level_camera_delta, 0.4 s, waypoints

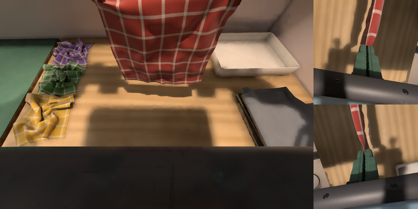R 134 76 250, -36 93 1, 2 -1 100, 2. L -100 80 261, 34 94 -2, -5 0 -100, 2. Base. Head 0 62. Camera 1218, 0 88 47, 100 0 0

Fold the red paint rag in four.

R500502499500501499499 L499501500500500501499 B500500500
